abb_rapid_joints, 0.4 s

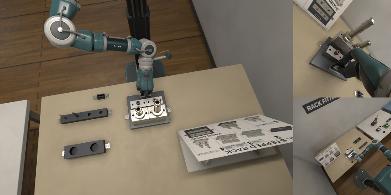R joints 67 24 -114 105 19 -82 104, 471 -21 83, 4 -16 -99, 100 -6 5, 1, tips 15 37 124, 24 52 126, 7 54 125, -10 43 56, -22 42 51. Torso joints 895. Base. Camera 824 -29 869, -38 0 -93, 14 99 -5
MoveAbsJ [66.7,23.7,-113.6,104.6,19.1,-82.5,103.8], vmax, fine, tool0;
g_MoveTo 0.9;
Set_thumb [15.3,37.0,124.1];
Set_index [24.4,52.0,125.7];
Set_middle [6.9,53.7,124.9];
Set_ring [-10.1,42.5,56.0];
Set_little [-21.8,41.7,51.3];
Set_torso [895.5];
Set_base [0.0,0.0,0.0];

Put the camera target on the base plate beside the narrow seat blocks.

MoveAbsJ [66.2,29.0,-113.4,106.8,15.9,-74.4,107.5], vmax, fine, tool0;
g_MoveTo 0.0;
Set_thumb [17.3,53.6,117.9];
Set_index [21.4,42.9,122.3];
Set_middle [6.0,46.8,121.8];
Set_ring [-10.3,42.8,55.6];
Set_little [-21.1,40.8,52.1];
